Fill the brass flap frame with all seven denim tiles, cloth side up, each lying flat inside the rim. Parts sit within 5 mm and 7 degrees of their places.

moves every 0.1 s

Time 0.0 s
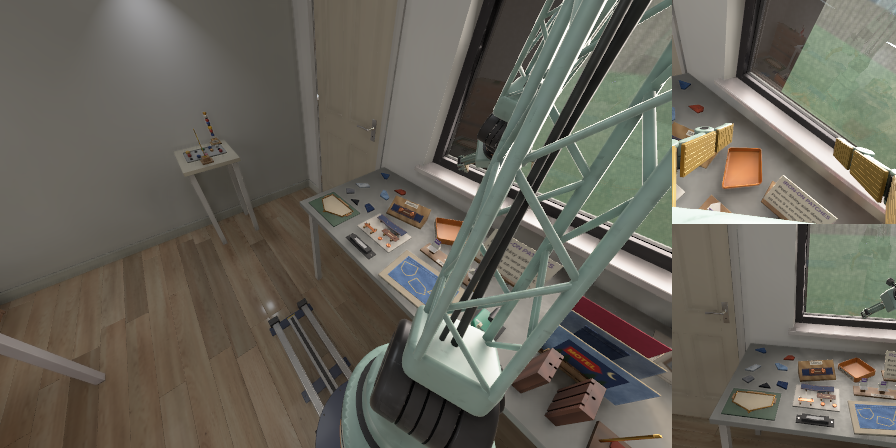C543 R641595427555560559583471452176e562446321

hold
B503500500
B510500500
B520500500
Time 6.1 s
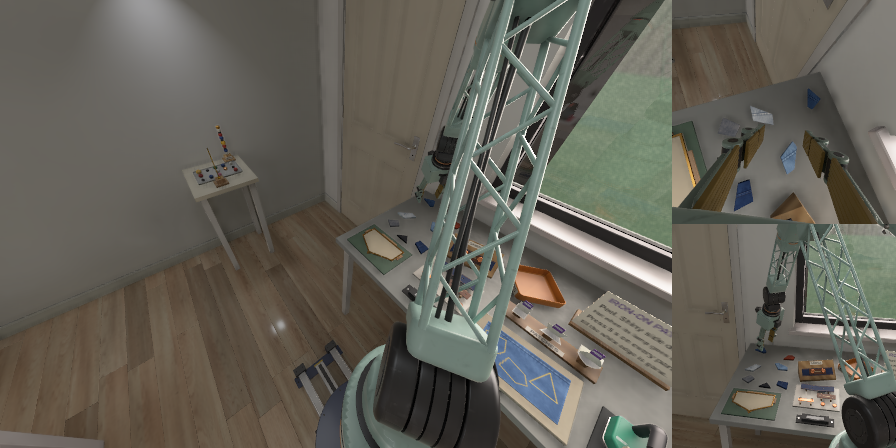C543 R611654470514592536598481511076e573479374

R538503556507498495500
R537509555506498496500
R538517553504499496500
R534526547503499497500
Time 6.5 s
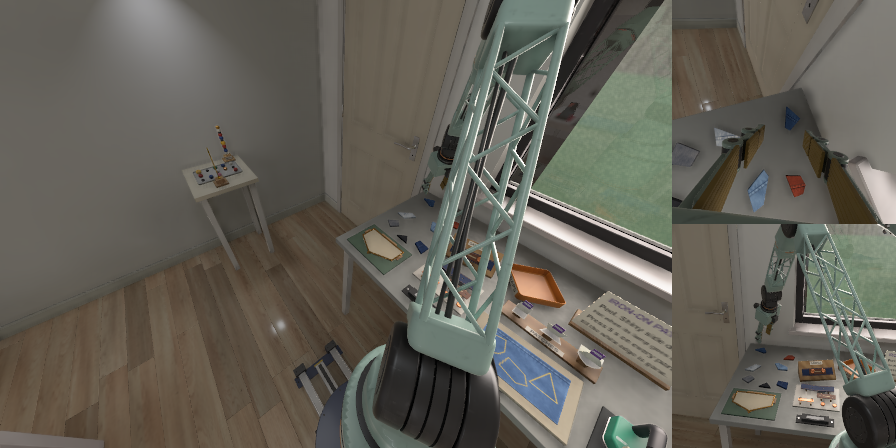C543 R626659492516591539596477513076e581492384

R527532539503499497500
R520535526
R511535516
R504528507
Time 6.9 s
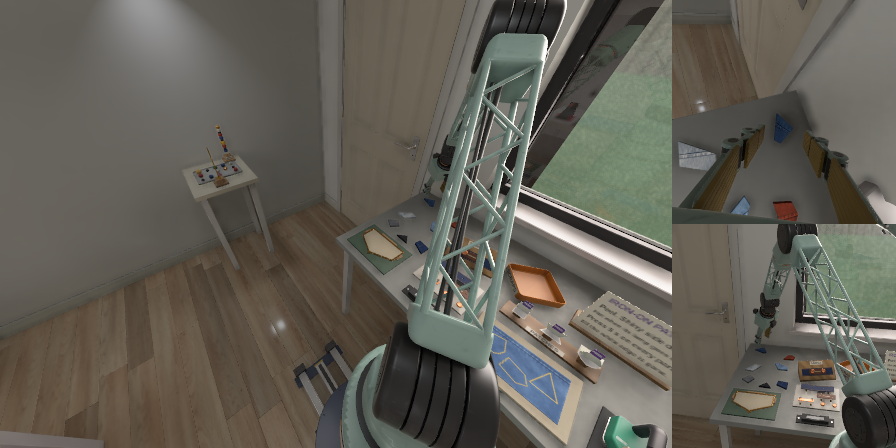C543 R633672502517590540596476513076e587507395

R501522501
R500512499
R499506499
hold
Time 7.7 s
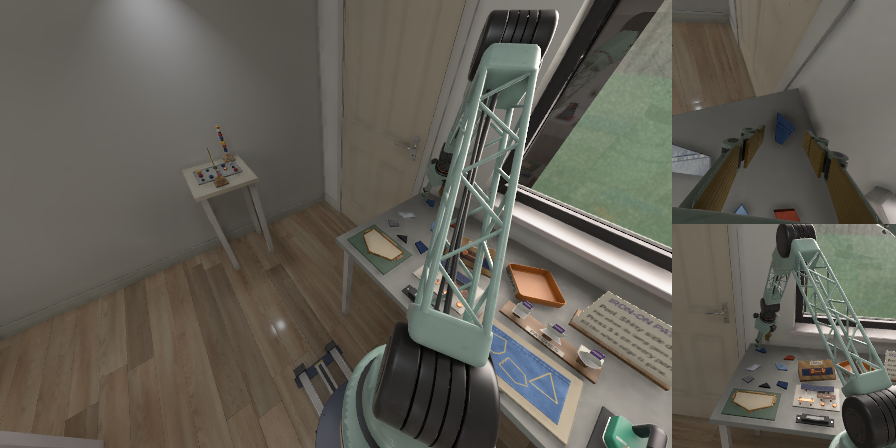C543 R633677502518589541596475514076e588511397

R504504506492500503500
R506508509487500506500
R508512513483500507500
R508515513482500507500
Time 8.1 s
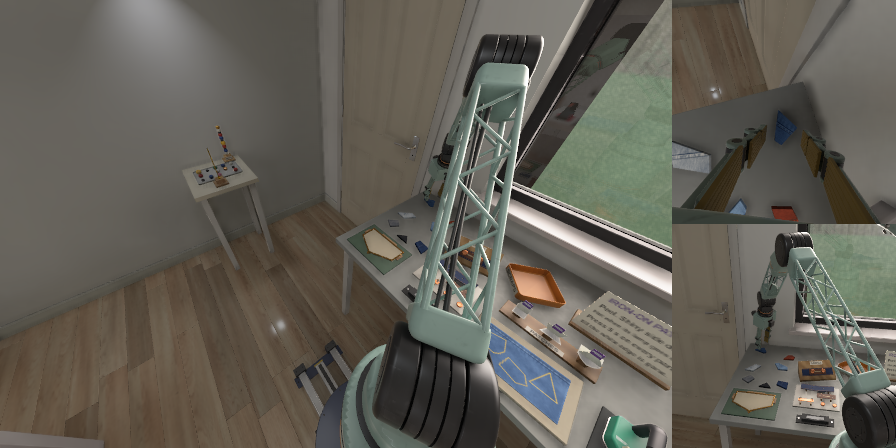C543 R635681506510597523597486518068e590520402

R507517513483500507500
R507519512485500507500
R506521510487500505500
R504522506492500503500
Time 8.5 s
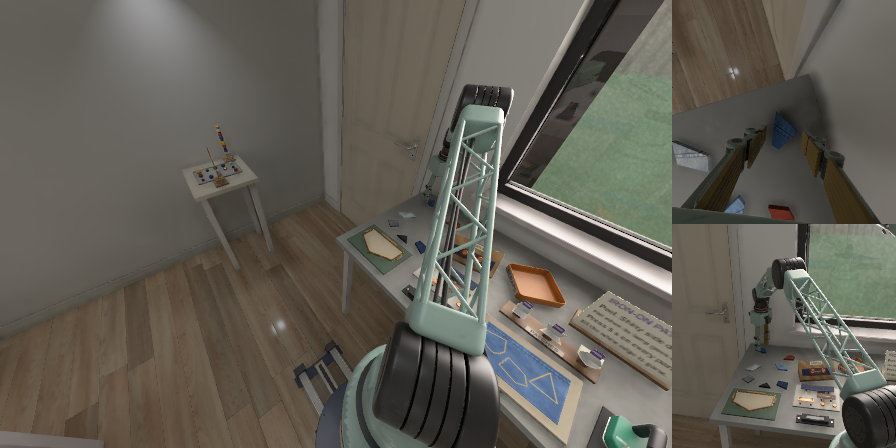C543 R638688510501600501598499520068e595545412

R502521503497500501500
R501516501
R500511501
R500505500
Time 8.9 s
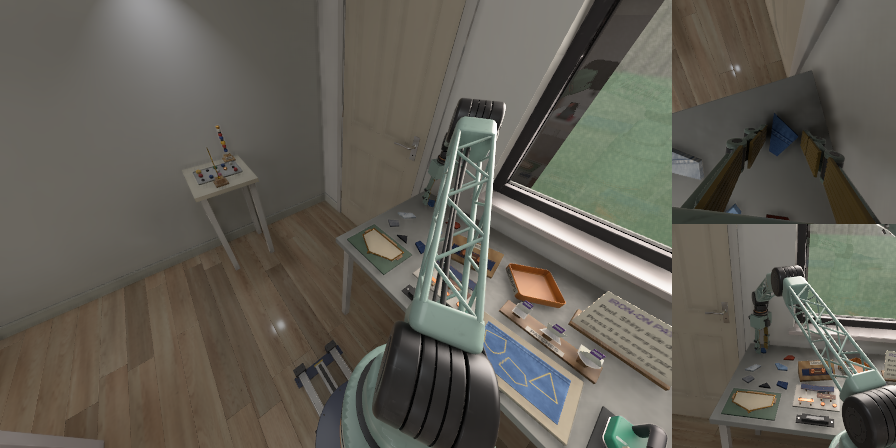C543 R638693511500600500598500520068e596554415

R500503500500500500490
R500503500500500500483
hold
hold
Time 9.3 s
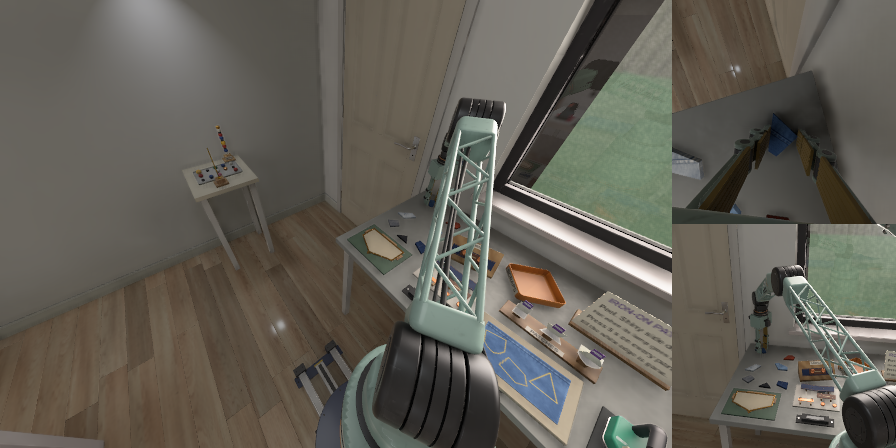C543 R638693511500600500598500520051e596554415

hold
hold
R500502500
R500499500
R499489498
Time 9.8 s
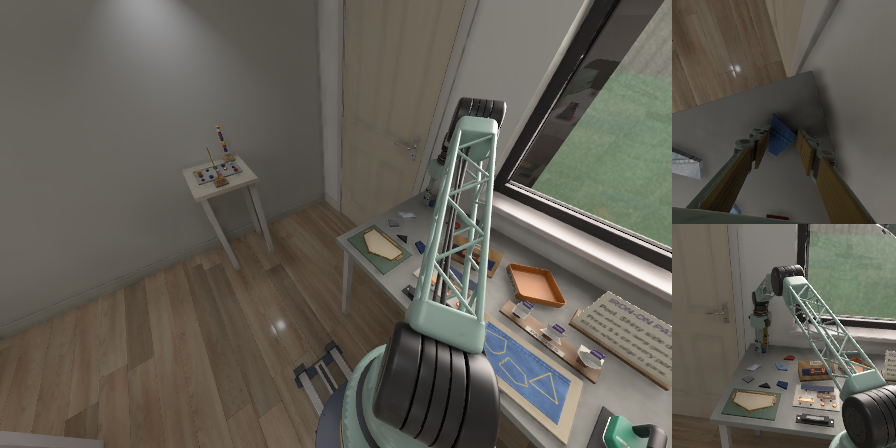C543 R638693510500600500598500520051e596554415

R496478495500499500500
R489471487500497500500
R481475478500494500500
R472483467499491500500
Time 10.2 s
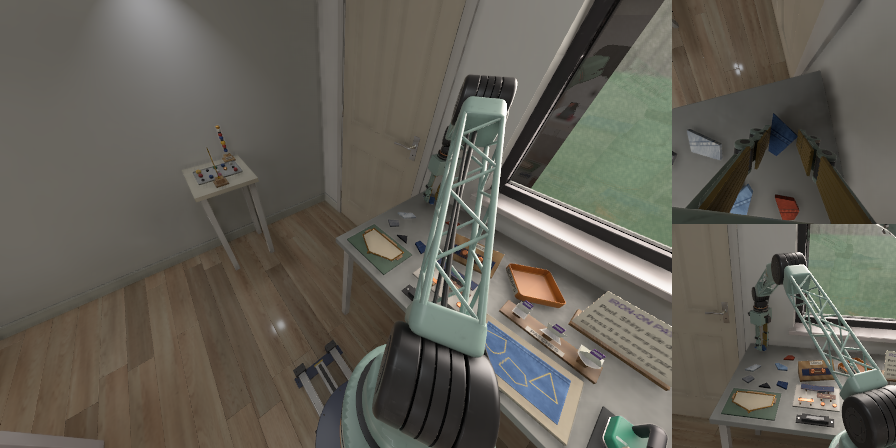C543 R632683504500600501597499525051e593540411

R465491460499489500500
R461498455499488501500
R460499452498488501500
R460499452498487501500
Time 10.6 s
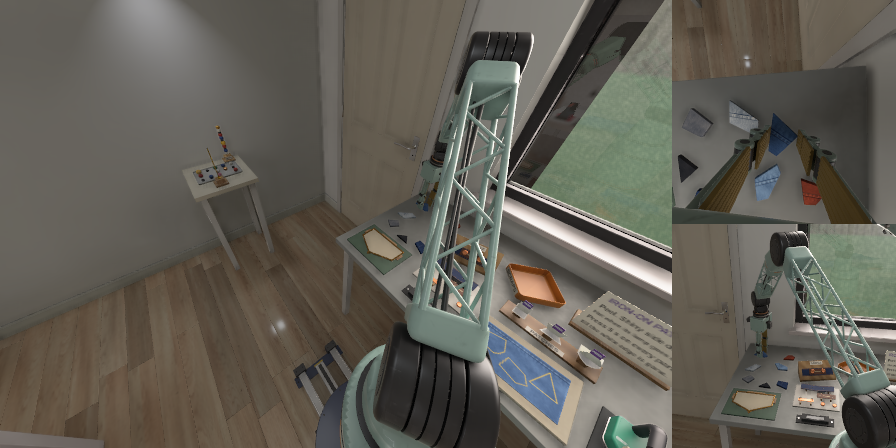C543 R617682485501600502591498542051e585519404

R459500453497487501500
R460500452497487501500
R460500452497487501500
R459500452498487501500
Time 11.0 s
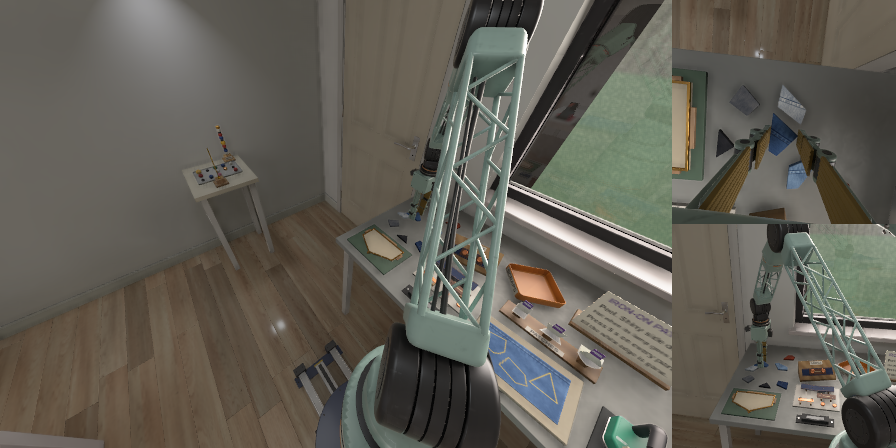C543 R600682466501600502581498558051e577505397

R459500452497488501500
R460500452497488501500
R460500452497487502500
R459501452497487502500
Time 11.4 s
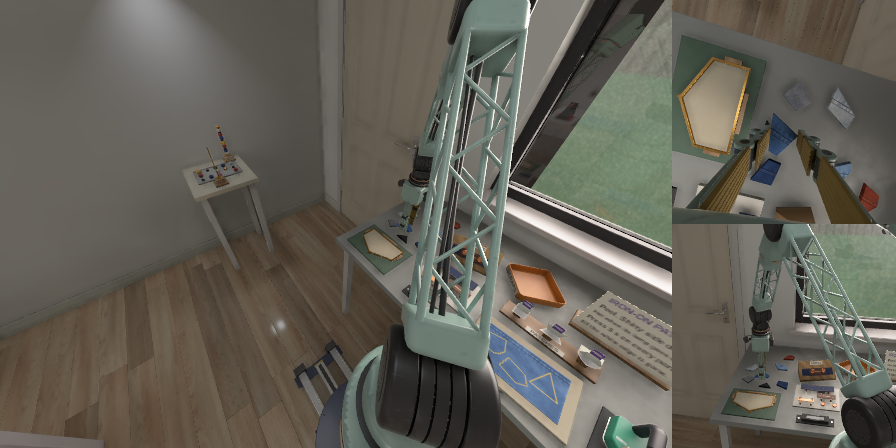C543 R583682446501600502570498572051e568494391

R459501452497487501500
R459501453498487501500
R460500453498487501500
R463501456498488501500
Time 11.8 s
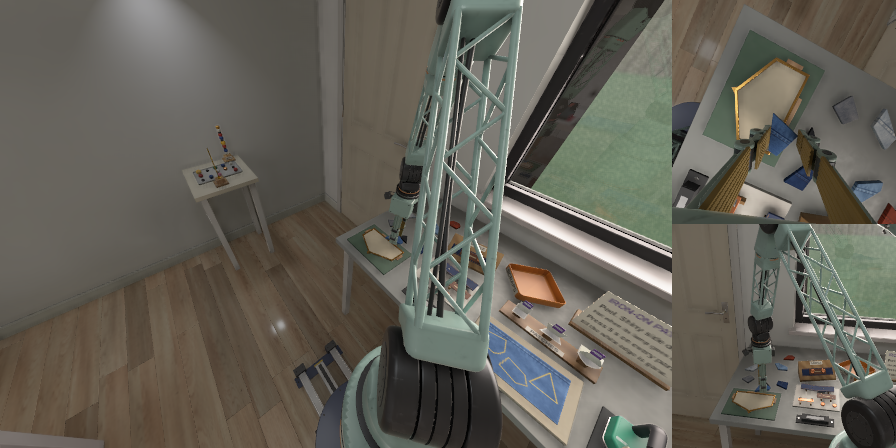C543 R566682426501600502555497583051e558486386

R466502460497490501500
R475506469497492502500
R483510479498494502500
R491514489498497501500
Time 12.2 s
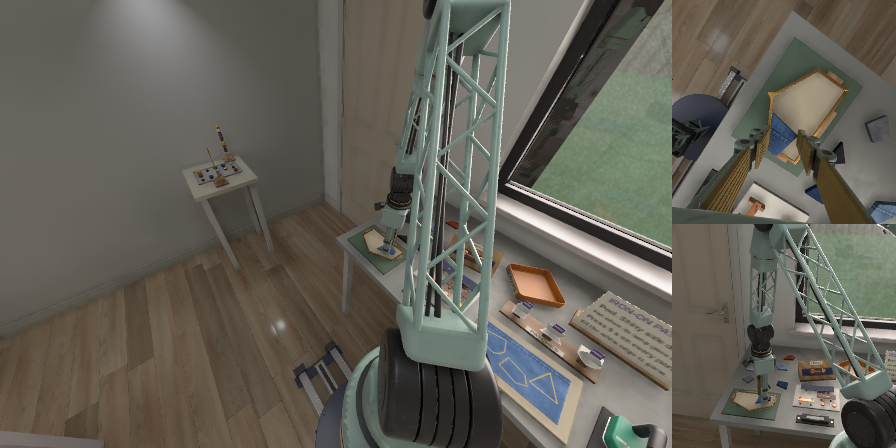C543 R556684414501600502546498589051e552484386

R496513496
R499509500
hold
R500501500
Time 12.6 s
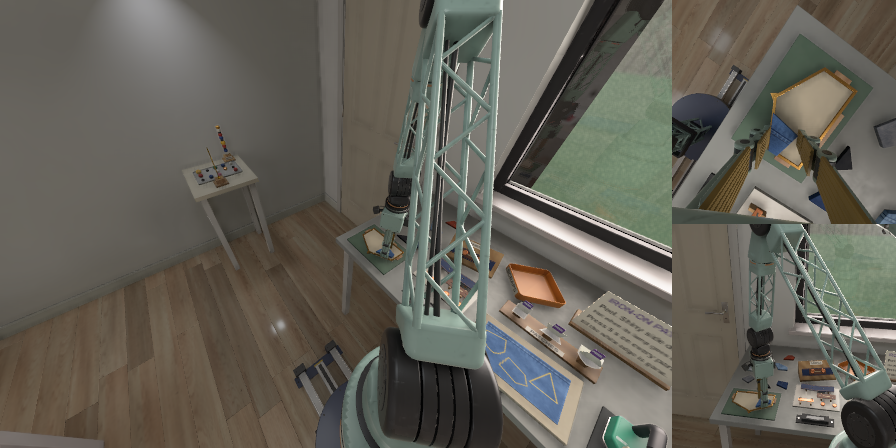C543 R556687414500600500546500589051e552487389

hold
hold
hold
R501502500
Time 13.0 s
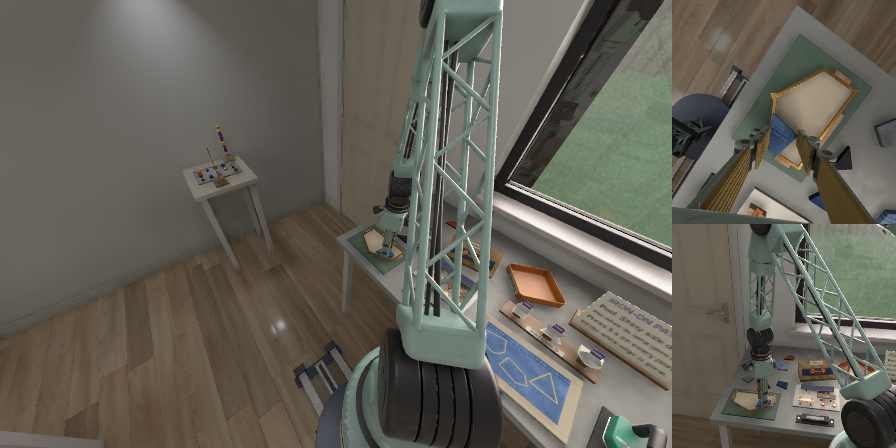C543 R556687414500600500546500589051e552488389

R503503501
R503504501
R501503500500500500506
R500502500
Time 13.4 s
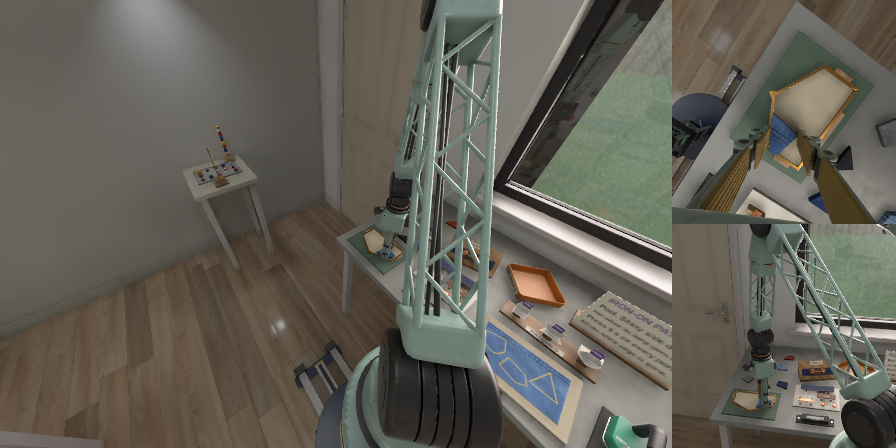C543 R557689414500600500546500589058e553489390

R500501500
hold
hold
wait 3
R500498500
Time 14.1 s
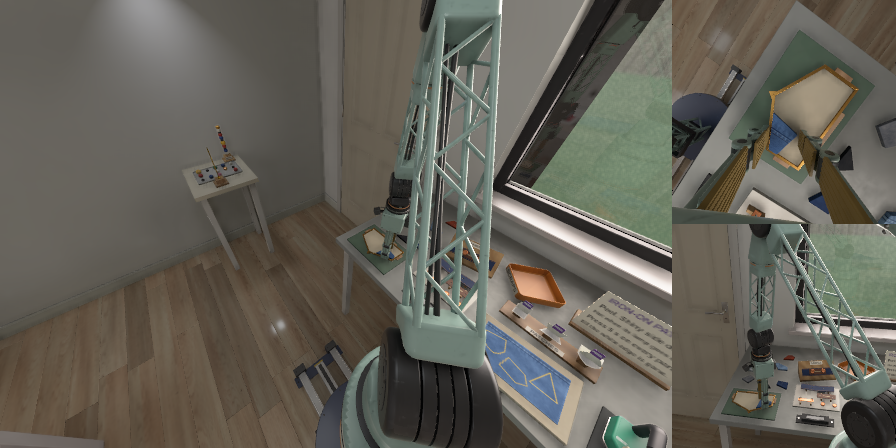C543 R557689414500600500546500589057e553489390

R500495500
R503485500501502500500
R508474500502505500515
R520468501507513499500
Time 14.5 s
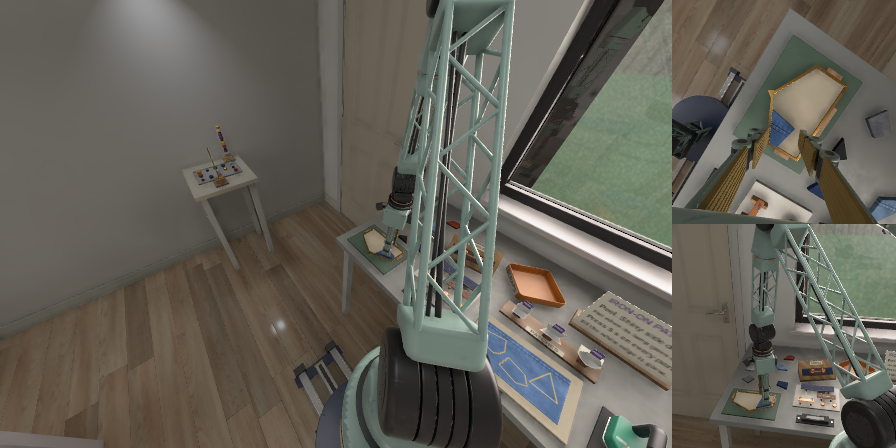C543 R559681414501600503551498586058e553484385

R533470502512522499500
R547480503518532499500
R557490503521538500500
R560498503520539501500
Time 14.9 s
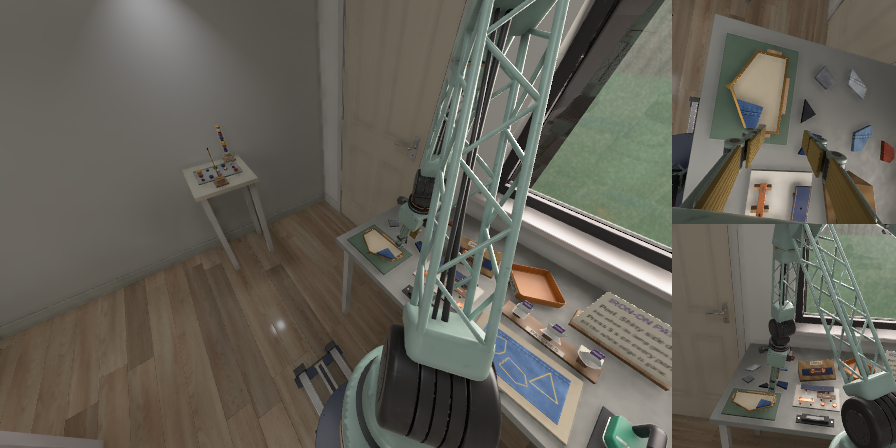C543 R576674415506597523580482558072e564476374

R558500502517536502500
R544500502512528502500
R531500502507520502500
R517500502503511501500
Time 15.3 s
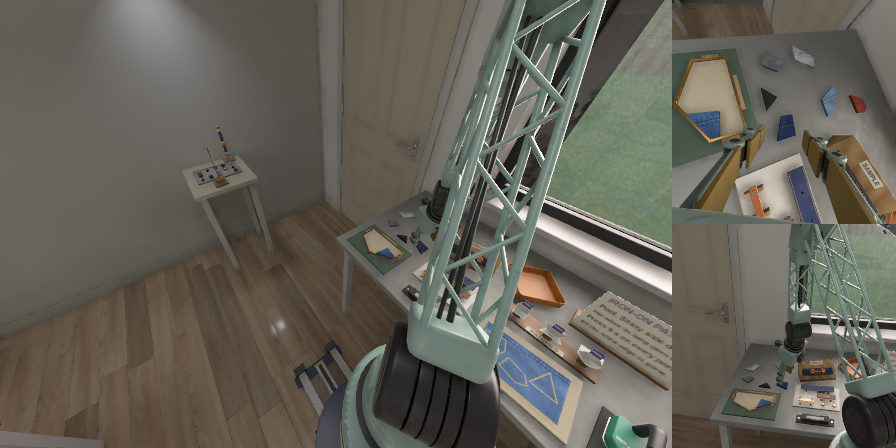C543 R595674416514592536597480515072e577479372

R507501501
R501501501500501499500
hold
hold
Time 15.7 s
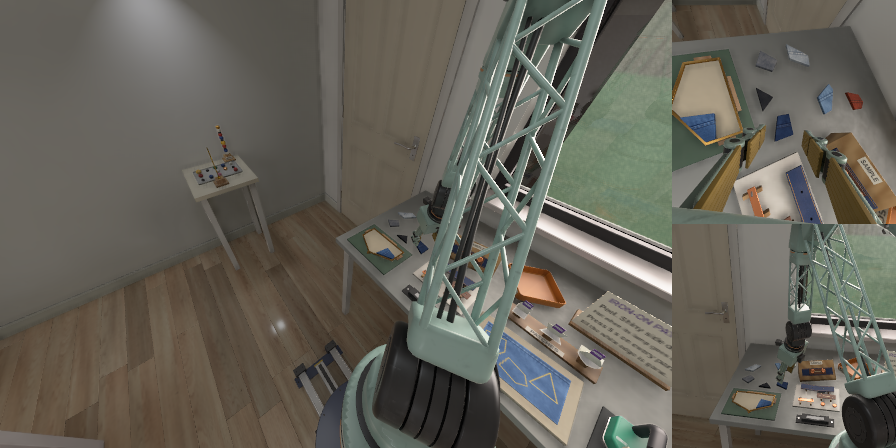C543 R596674416515592536597480513072e578479372

hold
R500500500499500500492
R501501501498500500500
R503505504493500502500
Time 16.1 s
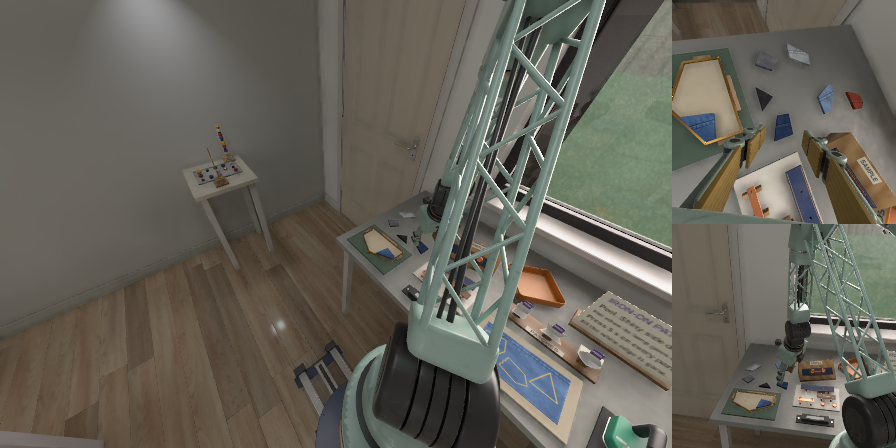C543 R596674417515593534597480513068e577479372

R506509508488501505500
R508515512483501508500
R509519513480500509500
R508524511482500508500
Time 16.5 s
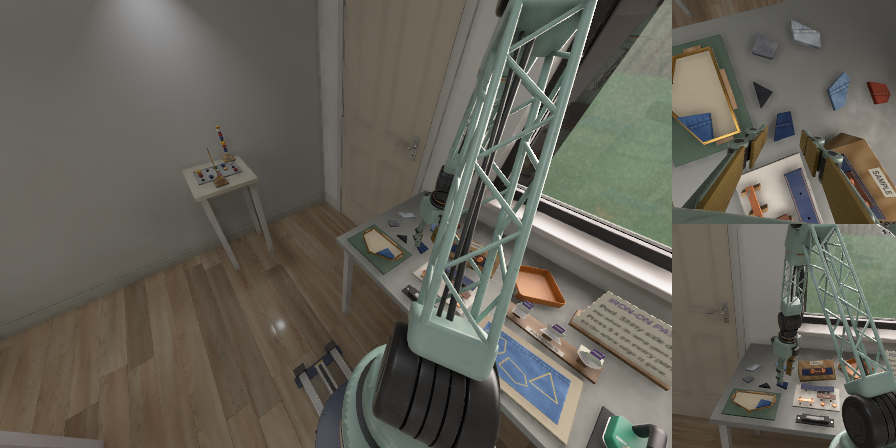C543 R600681421504599510599494516064e580484376

R507527508486500506500
R504527504492500503500
R502524502
R500516500
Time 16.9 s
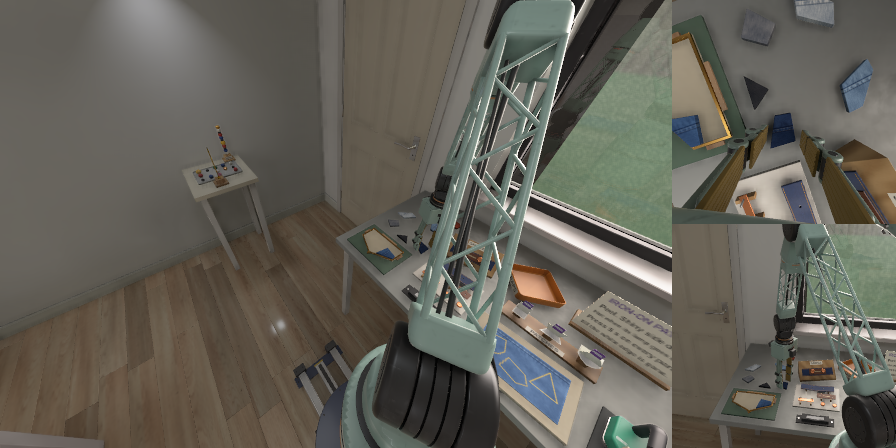C543 R601691423500600499599501516064e585495386

R500510500
R500505500
R500502499500500500482
R500501500500500500500
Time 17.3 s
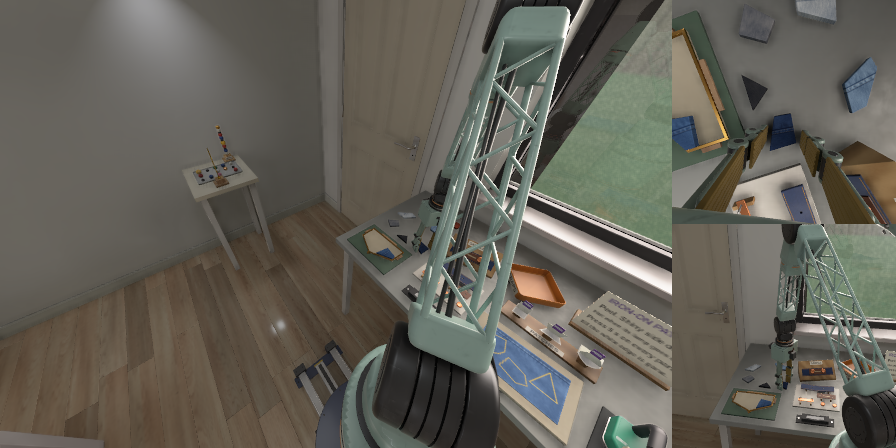C543 R601693423500600500599500516063e585497388

R500501500
hold
hold
hold
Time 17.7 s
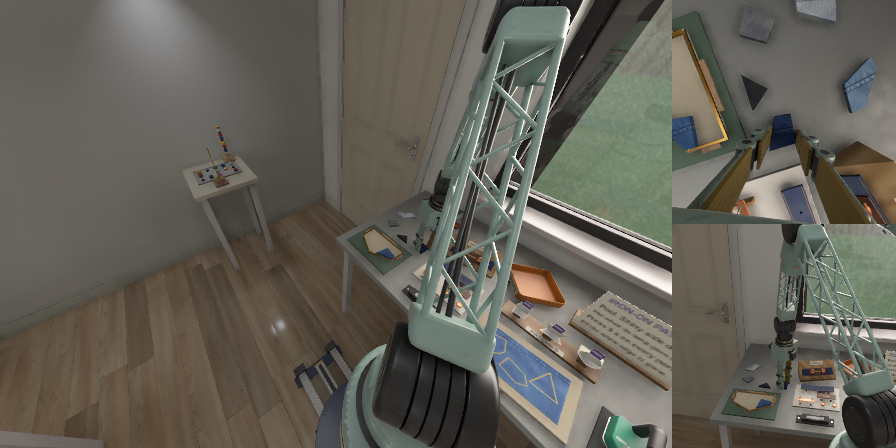C543 R601693423500600500599500516047e585497388

hold
hold
R500500500
R499496500
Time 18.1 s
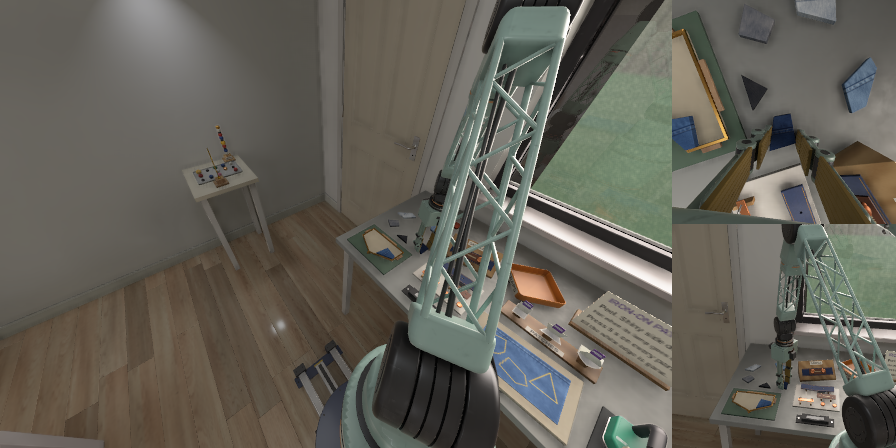C543 R601693423500600500599500516047e585497388

R497486501
R492476502500499500500
R481473507500498500500
R468478511500497500500
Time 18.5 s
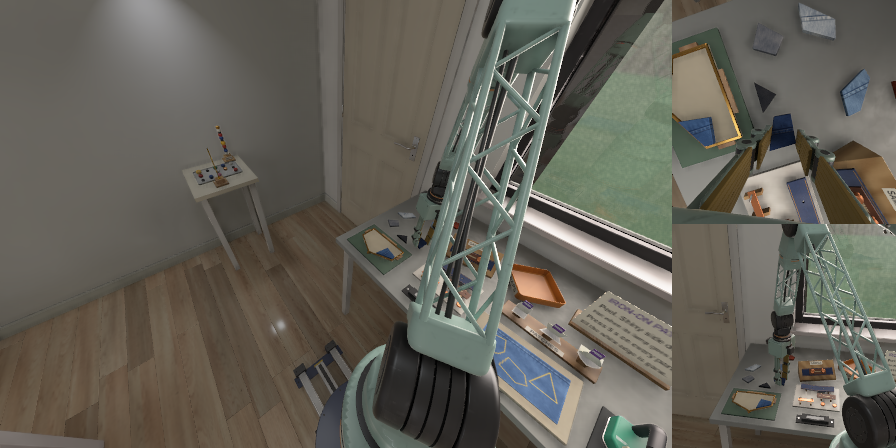C543 R595684425500600500598500518047e580491384

R455487517500496500500
R446494520500496500500
R440499522500495500500
R439500522500495501500
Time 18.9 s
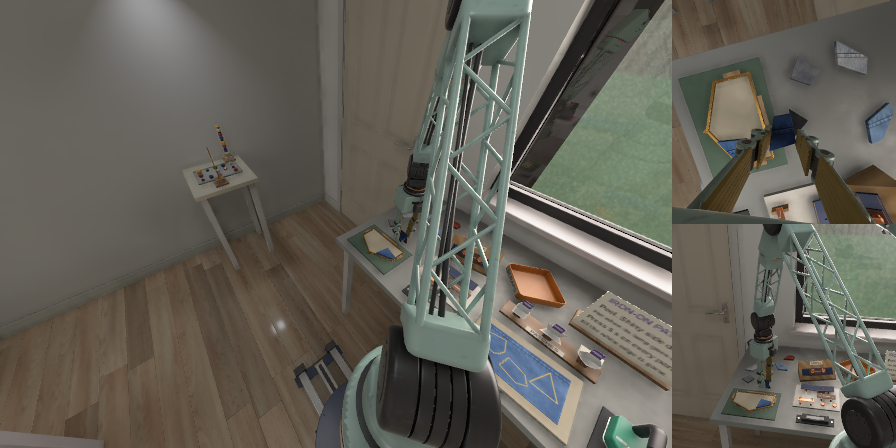C543 R573682433502600500597498524047e564488387

R441500521500495502500
R445501520500495502500
R456503516500496502500
R469507511501497502500
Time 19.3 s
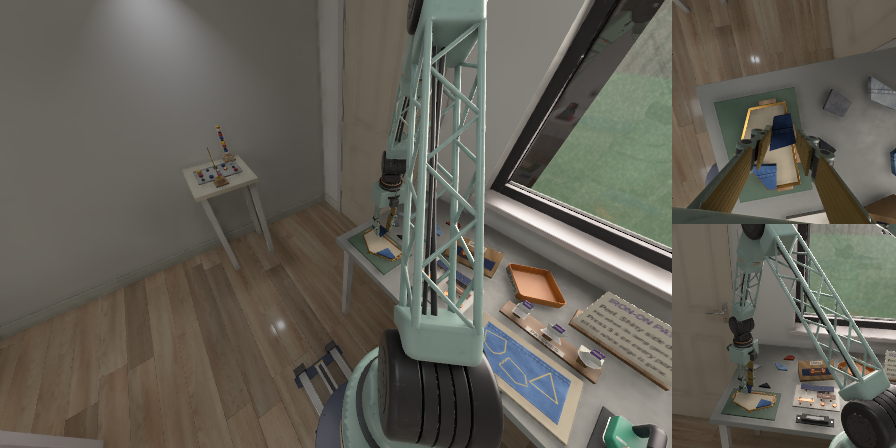C543 R553682440502600499595499530047e547490392

R483511506
R492511502
R498508501
R500504500500500501500
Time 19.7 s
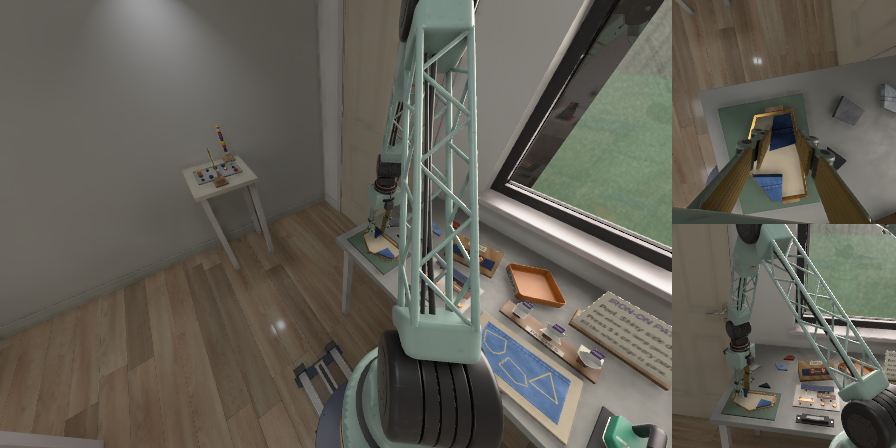C543 R549686441500600500595500531047e545493395

hold
hold
hold
hold
R500502501
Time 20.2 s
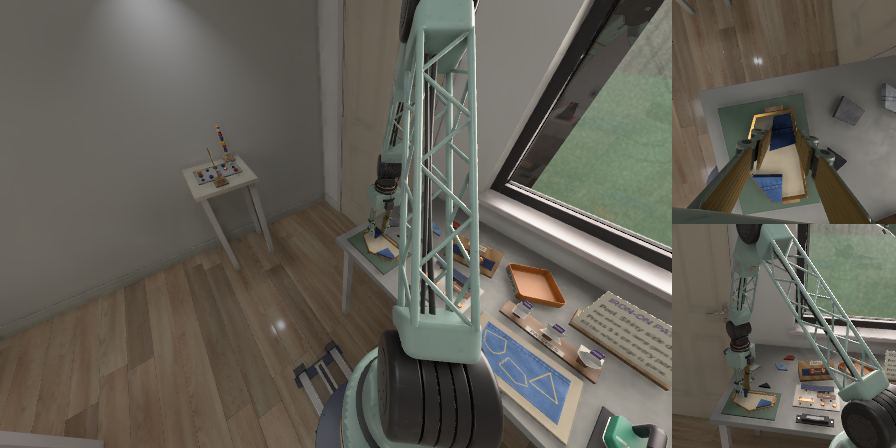C543 R549686441500600500595500531047e545493395

R500504501
R500506501
R500507500500500500506
hold
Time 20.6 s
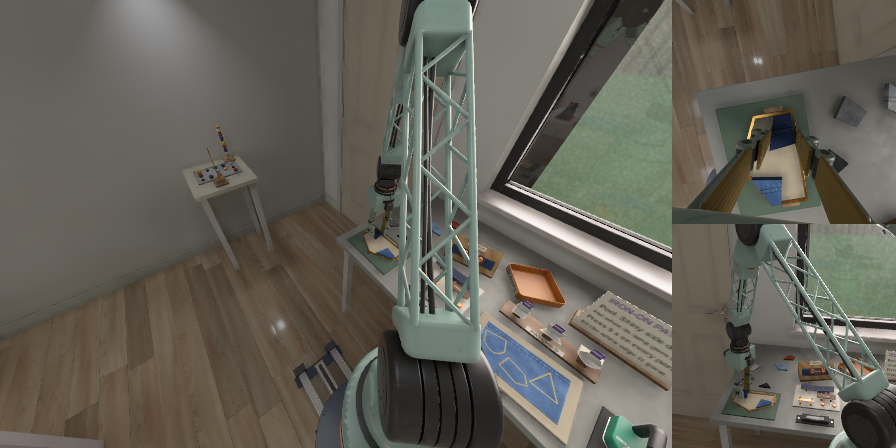C543 R549688442500600500595500531047e545495396

hold
hold
R500500500
hold
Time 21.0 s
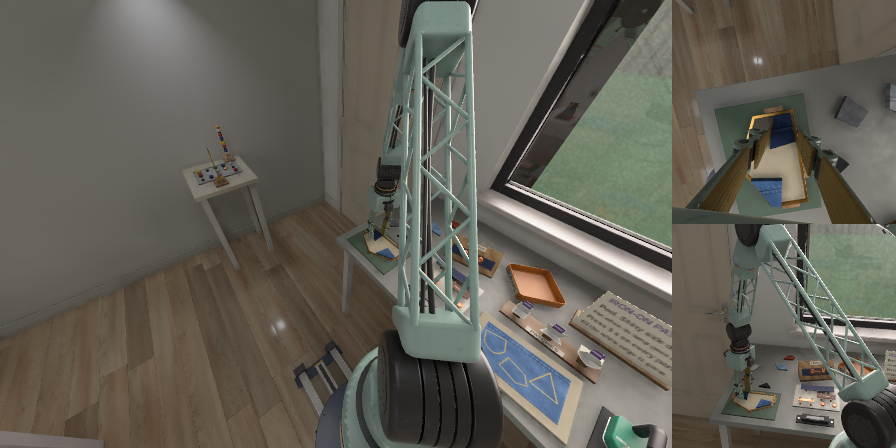C543 R549689442500600500595500531054e545495396

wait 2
R500499500
R500496500
R502487499501499500500
R505478498502498500508
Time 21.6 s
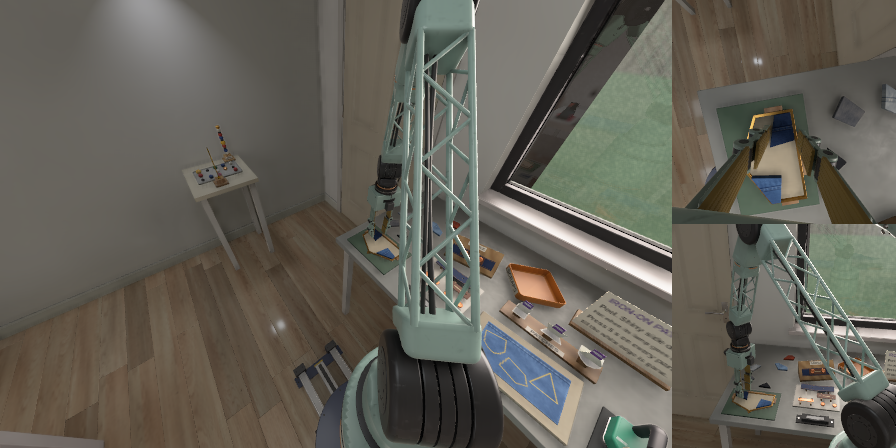C543 R550686441500600501595500532054e545494395

R513470495505497499500
R522470493509495498500
R532478490513493497500
R538488489515491496500
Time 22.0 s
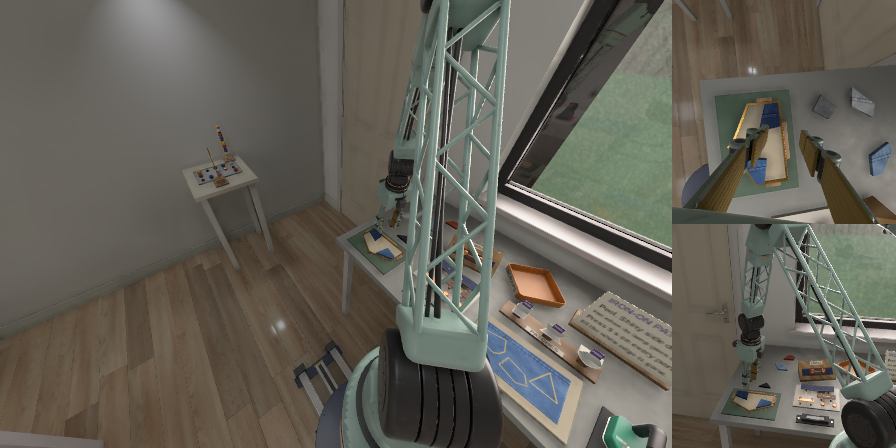C543 R560675438503599516592492539061e550482384

R540495488515490494500
R542497487515490492500
R541499487513491492500
R535503489508494493500
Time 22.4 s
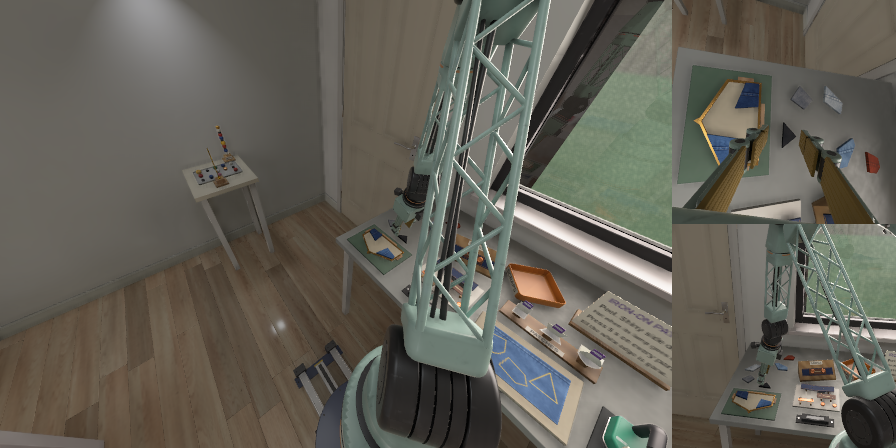C543 R576674433508593536584475548062e561480379

R520505494504497494500
R510505498501499496500
R504504499
hold
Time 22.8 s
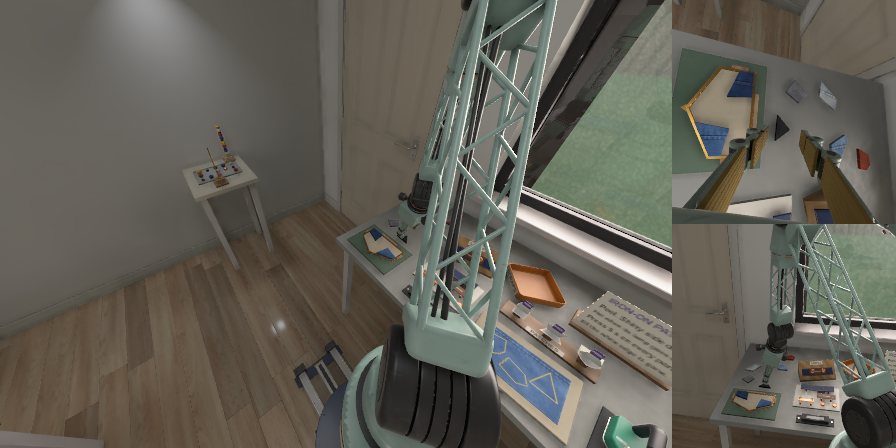C543 R580676432510592538582470549062e566482380

R500502500
hold
hold
hold
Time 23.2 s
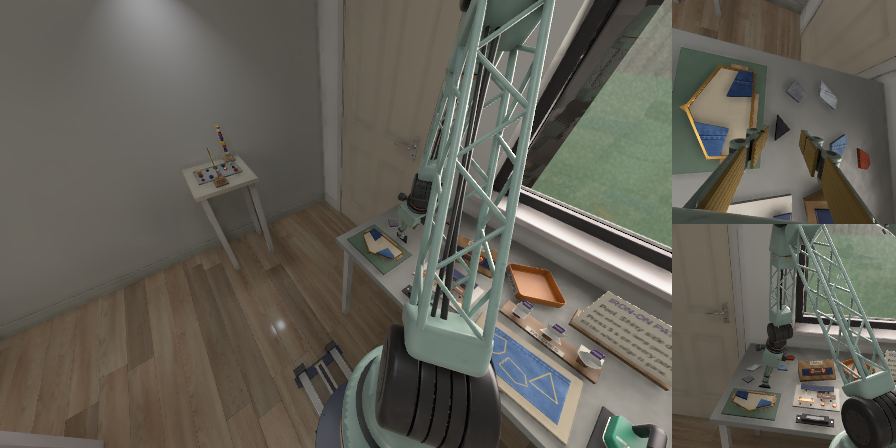C543 R580676432511592538582470549061e565482380

R500500500499500500492
R501501502498500500500
R502504505493500502500
R503507509488500504500
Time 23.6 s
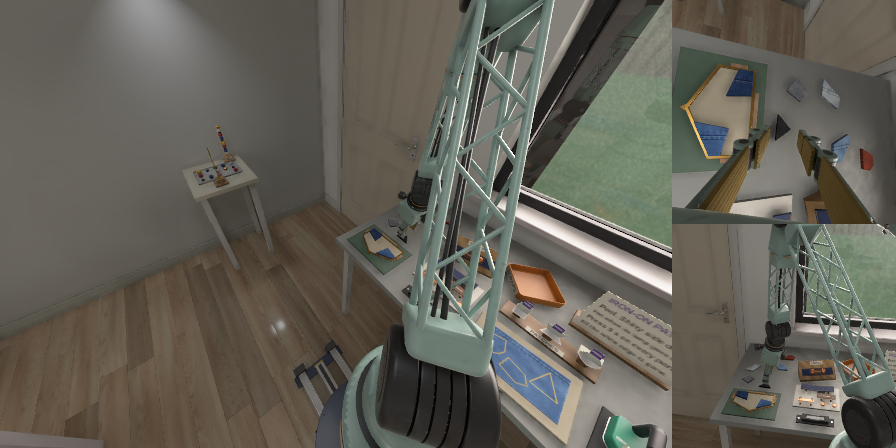C543 R581677433509594532583475550054e565482380

R504512513483500505500
R505516515480500506500
R505521514481500505500
R504523511485500504500
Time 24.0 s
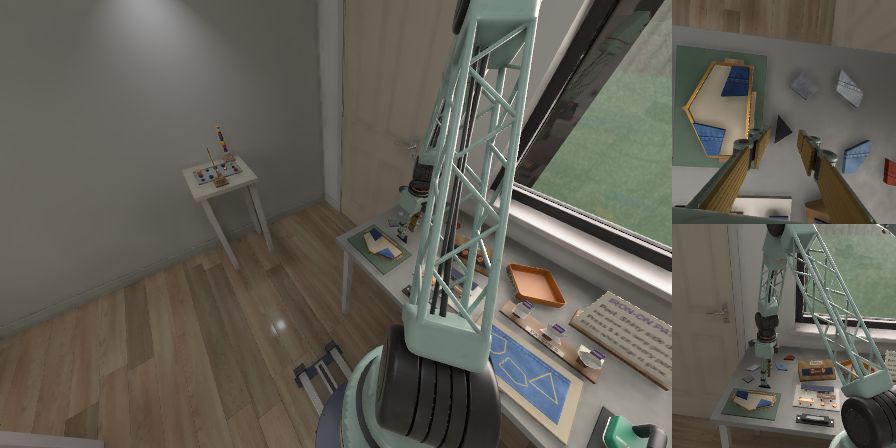C543 R583684439502600506584495555054e568490387

R502522506491500502500
R501520503
R500515500500500500500
R500510499
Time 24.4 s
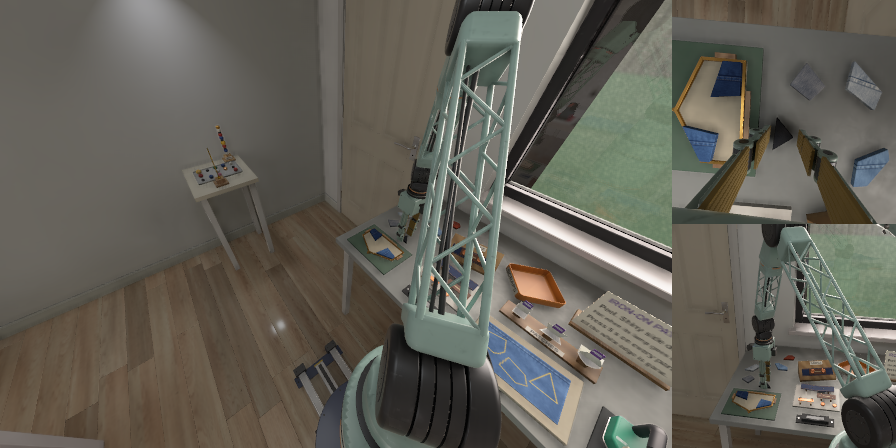C543 R583692440500600499584500555053e570499395

R500506500
R500502500501500500484
hold
hold
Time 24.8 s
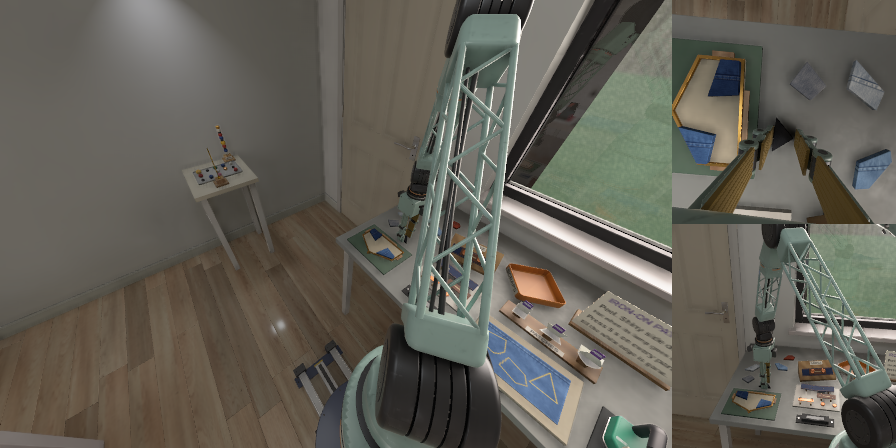C543 R583693440500600500584500555037e570500395

hold
hold
hold
R500500500500500500504
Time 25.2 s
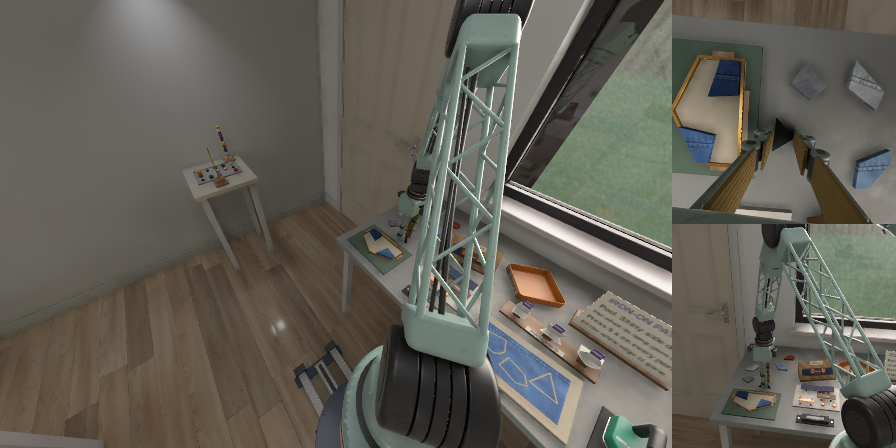C543 R583693440500600500584500555038e570500395

hold
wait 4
R500500500500500500495
hold
hold
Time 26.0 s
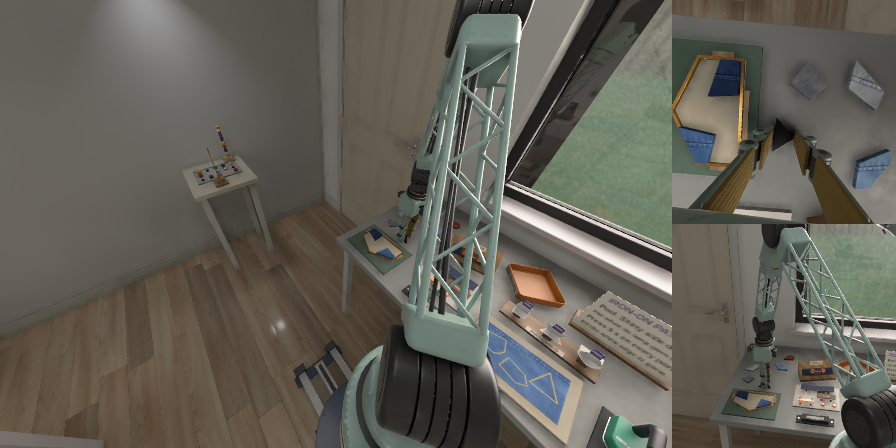C543 R583693440500600500584500555039e570500395

hold
hold
R500500500500500500497
hold
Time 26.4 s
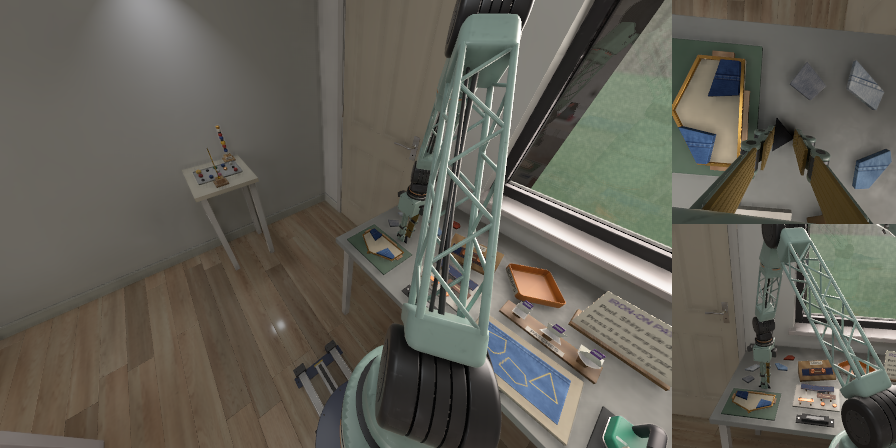C543 R583693440500600500584500555037e570500395

R500500500500500500496
R500500500500500500509
R500500500500500500510
R500500500500500500505
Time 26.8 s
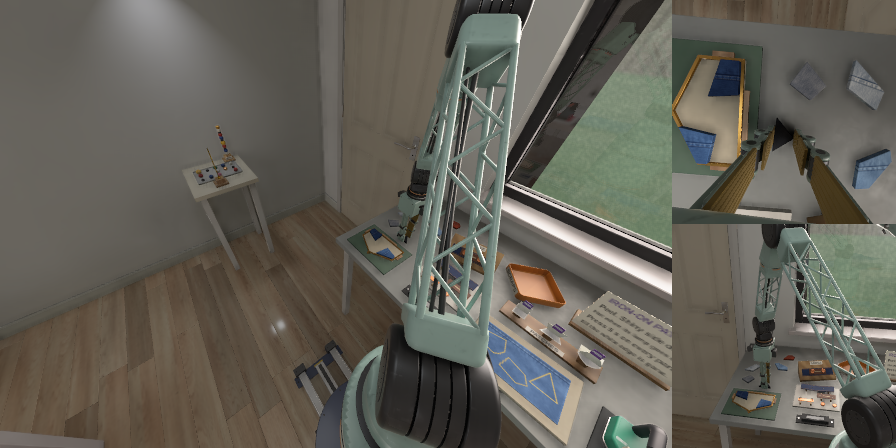C543 R583693440500600500584500555038e570500395

hold
hold
hold
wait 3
R500500500500500500495
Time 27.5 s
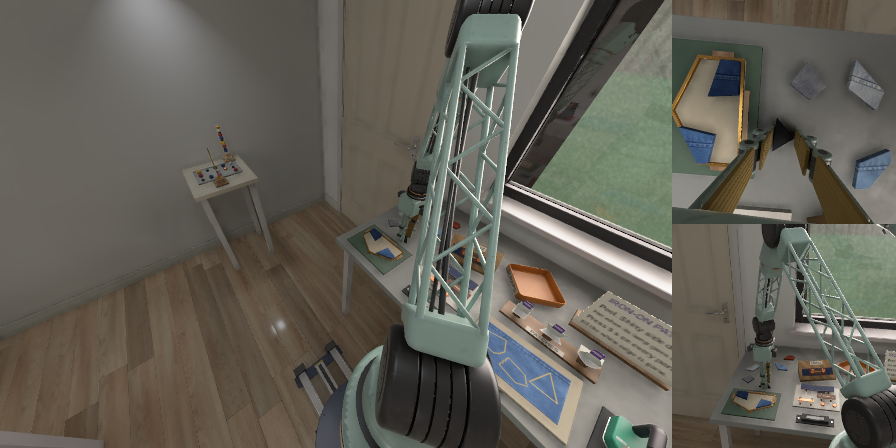C543 R583693440500600500584500555042e570500395

hold
hold
hold
hold
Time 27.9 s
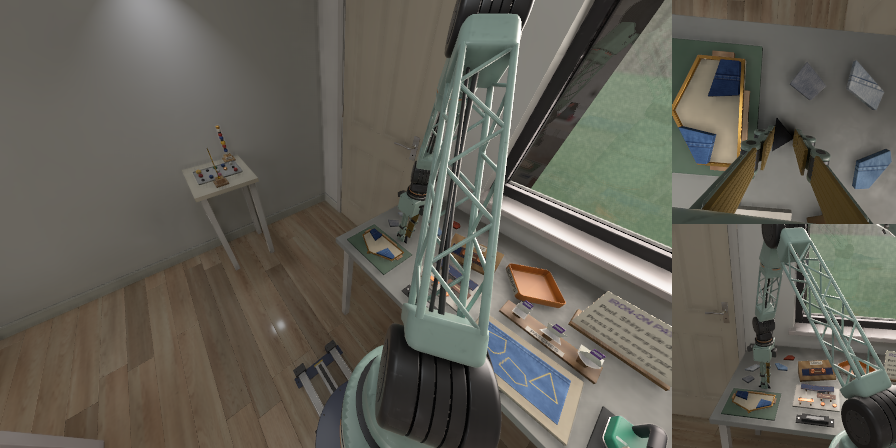C543 R583693440500600500584500555037e570500395

hold
R500498500
R499495500
R498486499500498500500
